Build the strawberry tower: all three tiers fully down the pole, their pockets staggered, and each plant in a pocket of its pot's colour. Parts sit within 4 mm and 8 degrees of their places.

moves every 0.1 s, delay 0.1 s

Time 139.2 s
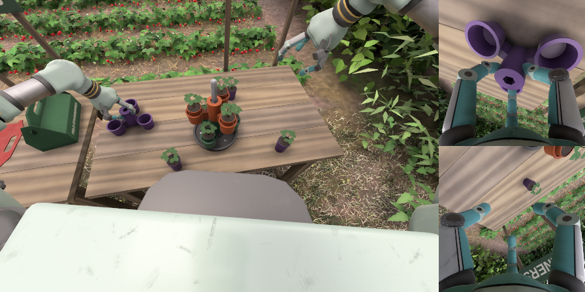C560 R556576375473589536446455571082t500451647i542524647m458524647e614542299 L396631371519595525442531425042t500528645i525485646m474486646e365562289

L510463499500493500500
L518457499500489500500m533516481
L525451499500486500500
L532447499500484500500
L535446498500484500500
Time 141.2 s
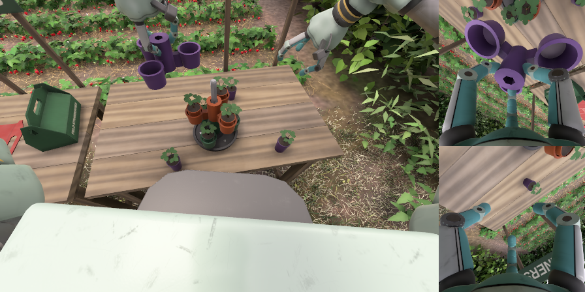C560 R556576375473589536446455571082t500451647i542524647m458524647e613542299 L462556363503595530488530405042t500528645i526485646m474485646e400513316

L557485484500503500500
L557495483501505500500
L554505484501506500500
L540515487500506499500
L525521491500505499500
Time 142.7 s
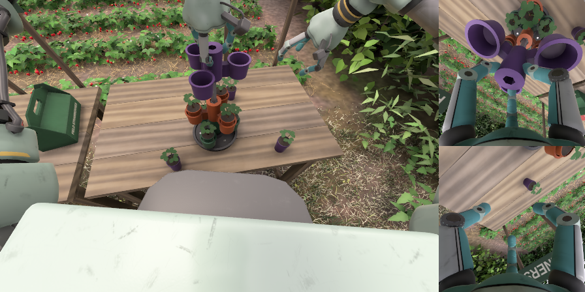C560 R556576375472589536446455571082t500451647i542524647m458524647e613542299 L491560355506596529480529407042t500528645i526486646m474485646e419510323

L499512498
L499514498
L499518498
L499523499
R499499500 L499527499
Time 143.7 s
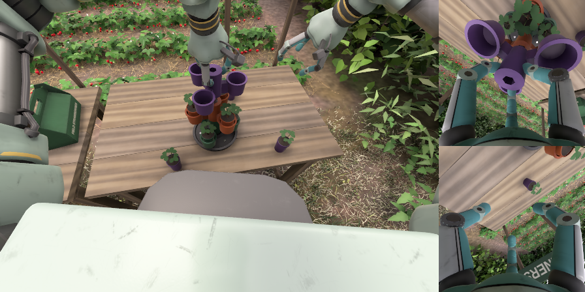C560 R556576375472589536446455571082t500451647i542524647m458524647e613542300 L491577355506596529480530407042t500528645i526485646m475485646e418522327

L499523499
L499519499
L499516499
L499514499e500516504
L498513499
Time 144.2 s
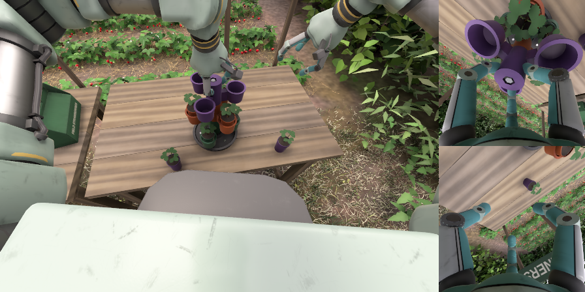C560 R556576375472589536446455571082t500451647i542524647m458524647e613542300 L491583355506595529480530407042t500528645i526485646m475485646e418525328

L499511499i468519480m531519481
L499507499
L499503499
L499500499
L499498499
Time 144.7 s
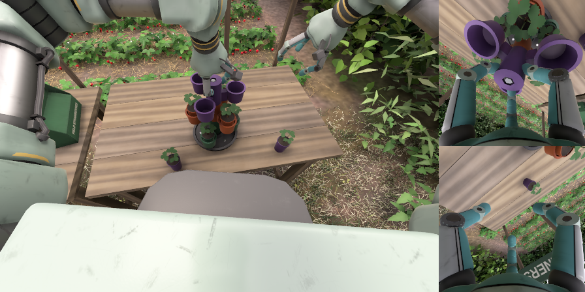C560 R556576375472589536446455571082t500451647i542524647m458524647e613542300 L491584355506595529480530407042t500527645i526484646m474484645e418527329

L499498499
Lt500476489i468519481m532518482
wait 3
Lt500487495i483510493m517510493
Lt500501500i499500500m501500500
Lt500501500i501499500m499499500
Lt500502500i502499500m498499500
Lt500503500i502499500m498499500
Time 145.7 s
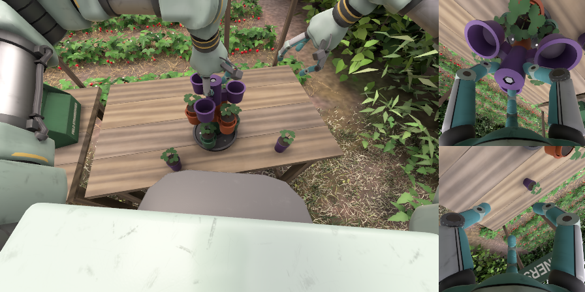C560 R556576375472589536446455571082t500451647i542524647m458524647e613542299 L491583355506596528480529406047t500530646i528483646m472484646e418526328

Lt500509500i507496500m494496500
Lt500509500i507496500m493496500
Lt500507501
hold
hold
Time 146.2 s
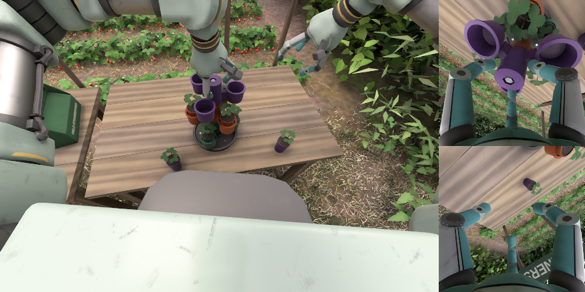C560 R556576375472589536446455571082t500451647i542524647m458524647e613542299 L491583355506596528480529406066t500541646i535479646m465480646e418526328

Lt500501500
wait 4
L497499498
hold
hold
hold
L499499499
hold
L499497498t500505500i504498500m496498500
L498488495t500508500i507496500m493496500
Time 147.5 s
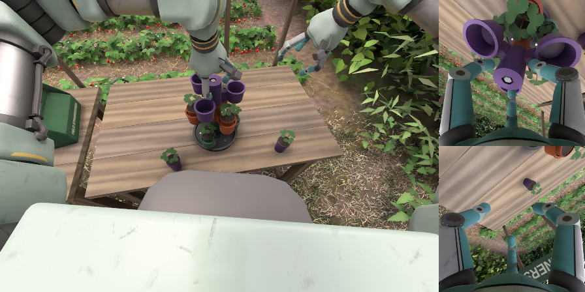C560 R556576375472589536446455571082t500451647i542524647m458524647e613542299 L491583354506596528480529406066t500541646i535479646m464479646e417526328

L497476491
L497465488
L497461487
L496467487500504500500
L495475487501509500500
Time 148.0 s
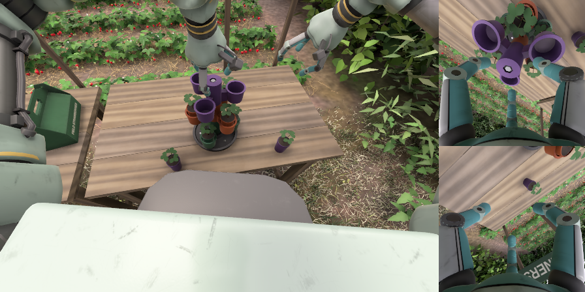C560 R556576375472589536446455571082t500451647i542524647m458524647e613542299 L490573351506596529480529407081t500549646i542476646m458476646e417517325

L492481483502515499500
L491484477503518499500e480506495
L492488470503520498500e479508495
L496494466503521498500e483510497
L504502465504522498500e490513501
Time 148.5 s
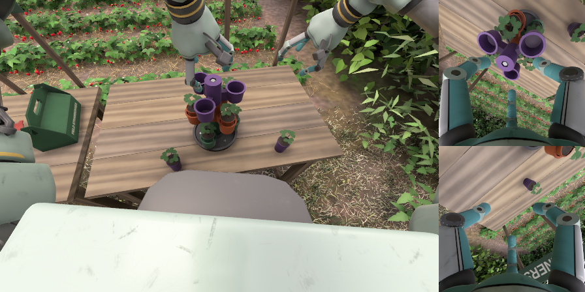C560 R556576375472589536446455571082t500451647i542524647m458524647e613542299 L487564341515594530458533416081t500549646i542475646m458476646e408515321

L512511466503522498500
L521520470503521498500
L527526475503521497500
L533532479503521497500
L538537482503520496500
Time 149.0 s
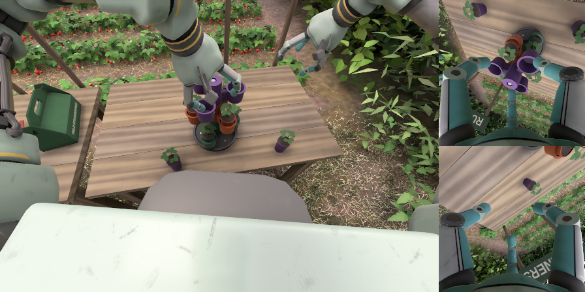C560 R556576375472589536446455571082t500451647i542524647m458524647e613542300 L495572328528592528434539436081t500549646i542475646m458476646e412526326

L541540486502518496500e533555519
L543542489502516496500
L544542492502512496500
L544542494502509496500
L545542496502505497500
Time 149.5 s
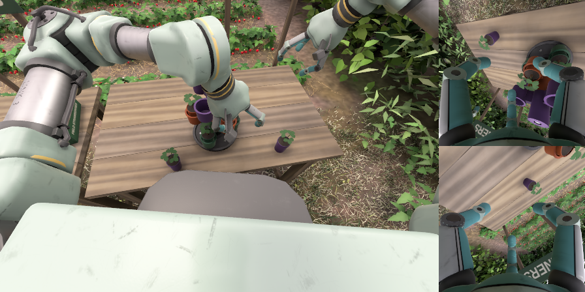C560 R556576375472589536446455571082t500451647i542524647m458524647e613542299 L513589323538590522423544455081t500549646i542475646m458476646e425544332

L544543498502502497500
L544543500502498497500e540548496
L544543502501494497500e541548492
L543543503501490498500e543544489
L541542505501487499500
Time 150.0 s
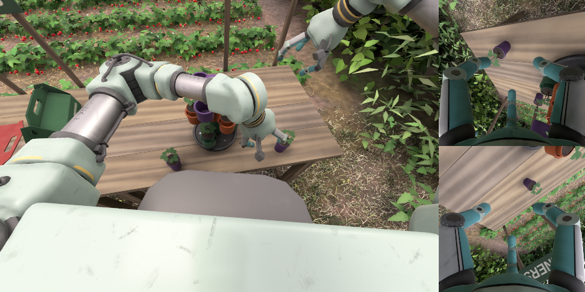C560 R556576375472589536446455571082t500451647i542524647m458524647e613542299 L534608323543587523424549457081t500549646i542475646m458476646e443565332

L534536505501487499500
L525528506501488499500
L513516504
hold
L500500499
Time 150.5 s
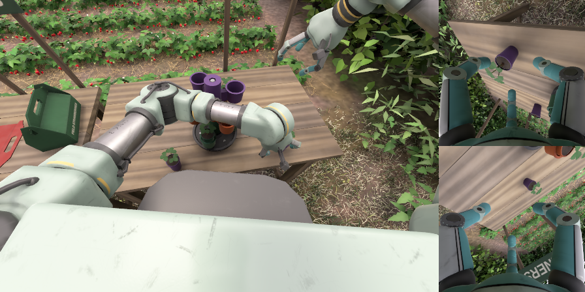C560 R556576375472589536446455571082t500451647i542524647m458524647e612542300 L548624325538587532433550445081t500549646i542475646m458476646e458578327

hold
hold
hold
Le500518493
Le501535485
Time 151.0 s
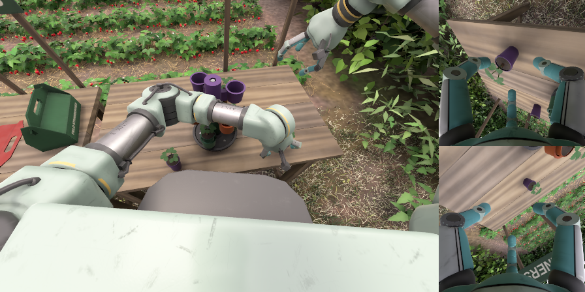C560 R556576375472589536446455571082t500451647i542524647m458524647e613542299 L549624325539587532433550445081t500549646i542475646m458476646e459578327

Le503546478
Le506546474
Le508548470
Le512542469
Le515540466
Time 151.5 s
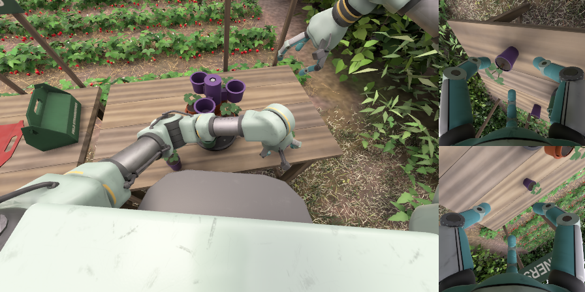C560 R556576375472589536446455571082t500451647i542524647m458524647e613542300 L549624326539587531433550445081t500549646i542475646m458476646e461599315

L499498498e517537463
Le520533461
Le522529460
Le517520470
hold
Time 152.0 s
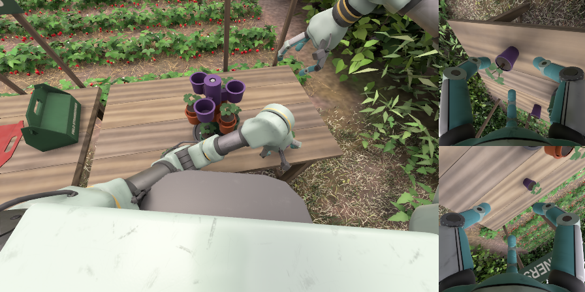C560 R556576375472589536446455571082t500451647i542524647m458524647e613542300 L548624326539587531433550445081t500549646i542475646m458476646e469614298

L499499500
hold
hold
hold
L503505503
L508514507
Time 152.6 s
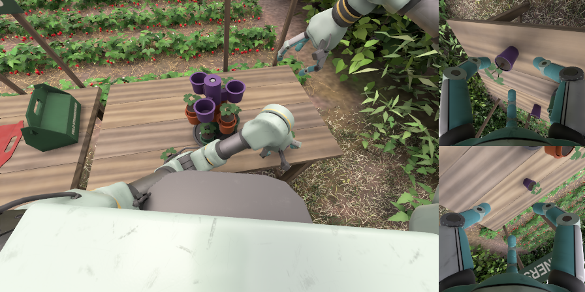C560 R556576375472589536446455571082t500451647i542524647m458524647e613542300 L549625326539587532433550445081t500549646i542475646m458476646e470615297

L512522511
L513524511
L511522510
L510518508
L508514506
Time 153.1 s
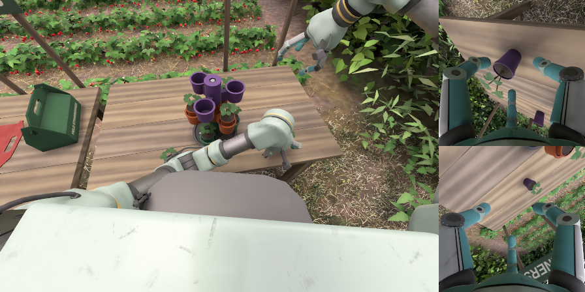C560 R556576375472589536446455571082t500451647i542524647m458524647e613542300 L554634330538587532433550445081t500549646i542475646m458476646e470615297

L506511505
hold
L500502501
L499499499
hold
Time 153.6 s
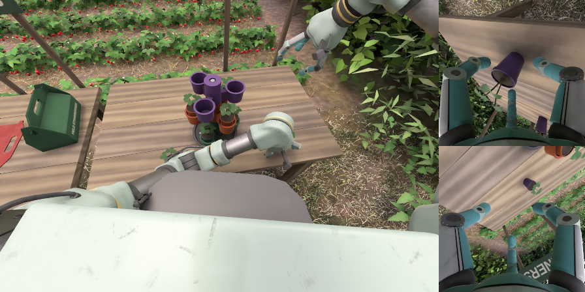C560 R556576375472589536446455571082t500451647i542524647m458524647e613542300 L556639333539587532433550445081t500549646i542475646m458476646e470614297

hold
Li493504501m507504501
Lm506504501
Li493504501m506504501
Li493505500m507504501
Li493505500m507504500
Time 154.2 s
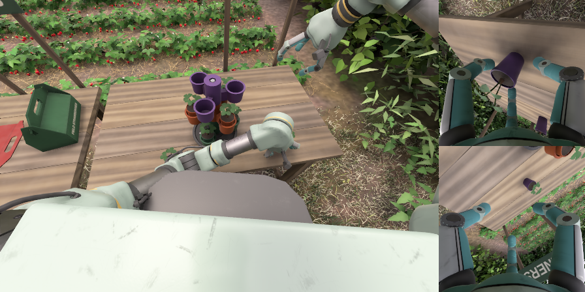C560 R556576375472589536446455571082t500451647i542524647m458524647e613542300 L556639333539587532433550445071t500549646i535479647m464480647e470614297

Li492505500m508504500
Li492504500m508504500
Li492504500m508503500
Li491503499m509503499
hold
Lm509503498
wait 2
Le497494509
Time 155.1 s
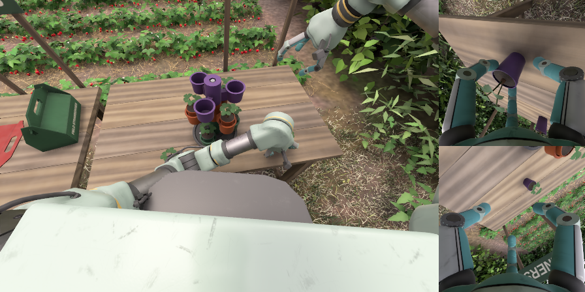C560 R556576375472589536446455571082t500451647i542524647m458524647e613542300 L556639333539586532433550445064t500549646i531483649m469483648e470614297

Le491484523
L499499499e486474534
Le486466539
Le488461538
Le491458536
